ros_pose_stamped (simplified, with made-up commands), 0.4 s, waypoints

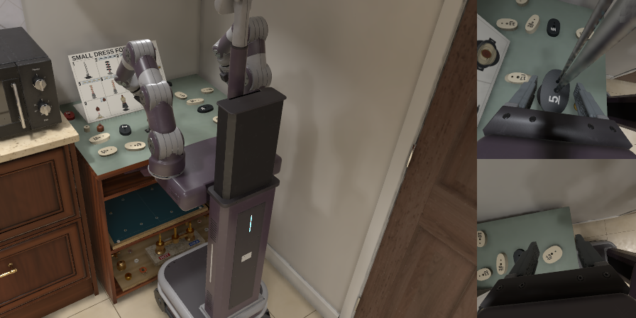R 345 -320 976, -1 -41 -91, -100 0 1, 72. L 476 -4 919, 0 -67 -74, -100 -1 0, 72. Base. Camera -1082 803 1884, 63 -52 -58, -59 -80 7
right_pose: {position: {x: 0.3445, y: -0.3199, z: 0.9756}, orientation: {x: 0.693, y: -0.690, z: 0.144, w: 0.150}}
right_gripper: {position: 0.0719}
left_pose: {position: {x: 0.4761, y: -0.0041, z: 0.9191}, orientation: {x: 0.662, y: -0.656, z: 0.256, w: 0.255}}
left_gripper: {position: 0.0722}
base: {forward: 0.0000, left: 0.0000, turn_left: 0.000}

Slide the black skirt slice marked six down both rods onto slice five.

right_pose: {position: {x: 0.3447, y: -0.3197, z: 0.9757}, orientation: {x: 0.693, y: -0.690, z: 0.144, w: 0.150}}
left_pose: {position: {x: 0.4505, y: 0.0335, z: 0.9535}, orientation: {x: 0.673, y: -0.651, z: 0.250, w: 0.245}}
base: {forward: -0.0001, left: 0.0000, turn_left: 0.000}
